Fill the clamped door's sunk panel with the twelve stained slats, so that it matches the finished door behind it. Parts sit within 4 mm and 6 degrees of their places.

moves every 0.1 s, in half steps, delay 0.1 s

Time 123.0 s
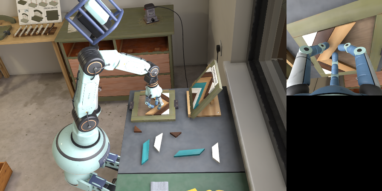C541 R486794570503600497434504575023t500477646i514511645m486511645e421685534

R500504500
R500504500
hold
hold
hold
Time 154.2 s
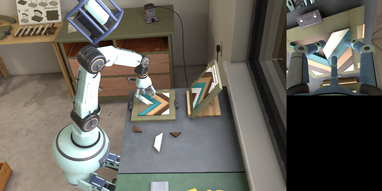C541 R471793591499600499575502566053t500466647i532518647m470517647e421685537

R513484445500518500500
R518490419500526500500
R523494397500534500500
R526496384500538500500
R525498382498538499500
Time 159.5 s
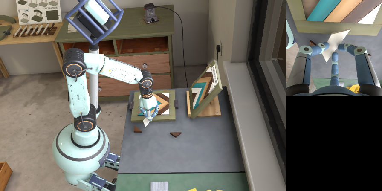C541 R477788545500600499584500446024t500477647i514511645m486511645e403682529

R465510602502532499500
R469512589502528499500
R476512568501522502500
R485512545501514502500
R493510527502508499500
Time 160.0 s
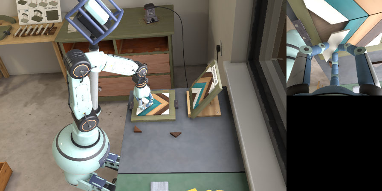C541 R469790569500600499568499426024t500477647i514511645m486511645e407683527

R495506512
hold
hold
hold
R504506499505500503500
R505512497507500504500
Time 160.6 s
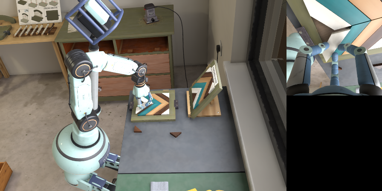C541 R468791571500600500566500425024t500477647i514511645m486511645e408683527

R505512497
R504510499
R505508503
R509504504
R507502502
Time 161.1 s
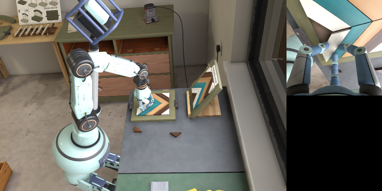C541 R469794571498600503566503425024t500477647i514511645m486511645e410683529

R502502501
R500504500
R500504500
R500504500
hold
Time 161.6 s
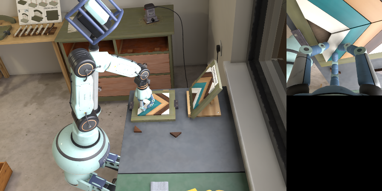C541 R470795571498600503566503425024t500477647i514511645m486511645e412683529

R500502500
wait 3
Rt500504498i500497499m500497499
Rt500500499i505500501m495500501
Rt500494500i510503502m490503502
Rt500493500i512505502m488505502
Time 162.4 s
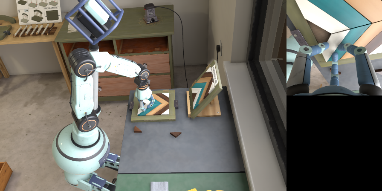C541 R470795571498600503566503425024t500476646i515511645m485511645e412683530

hold
Ri506503501m494503501
R500500500m496502500
Ri503501500m496502500
R500500500i503501500
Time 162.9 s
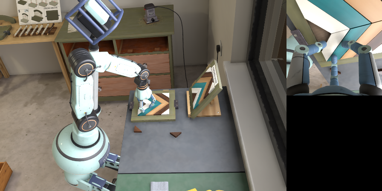C541 R470795571499600503566503425044t500469646i526515647m474515646e412683530

R500496500i502501500m500500501
R500492500i500501500m501499500
R500488500i499500500
R499484496501498502500
R495482487501494502500i499499500
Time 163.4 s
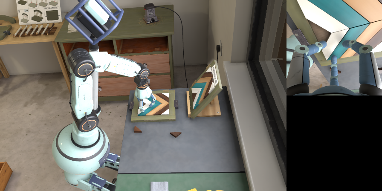C541 R470794571499600503566503425047t500469646i528516646m472516647e411683529

R491484471500490500500
R484486453498484499500
R478490431498476499500
R471496412498468499500
R467502403498464499500
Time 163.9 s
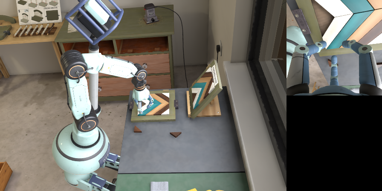C541 R467790561498600502575503434046t500469646i527515646m473516646e402682525

R467508403498464499500
R472512414498470499500
R478514433496476499500
R486514456496484499500
R492512475498490501500
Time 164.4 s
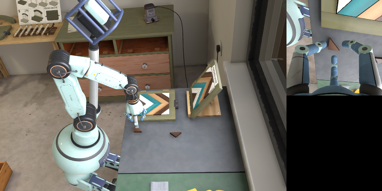C541 R459792538500600501591500458046t500469646i527515646m473516646e387681529

R497506488
hold
hold
hold
R501508502t500505500i496498500m504498500
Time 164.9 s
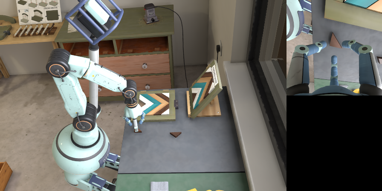C541 R458793534500600500593500463046t500469646i527515646m473515646e386681530

R501516502
R501522502i496498500m504498500
R501522502t500503500i496498500m504498500
R501518502501500498500t500502499i497498499m503498499
R501512502t500506498i493496497m507496497
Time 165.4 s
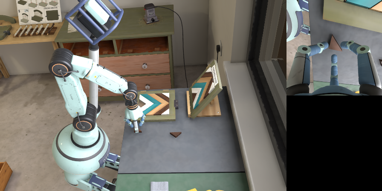C541 R458797535500600500593500462036t500474646i523513646m477513646e390681530

R500506500500500500500t500501500i499499500m501499500
Rt500503500i496497499m504498499
Rt500497502i503502502m497502502
Rt500502500i498499500m502499500
Rt500503500i498499501m502499501
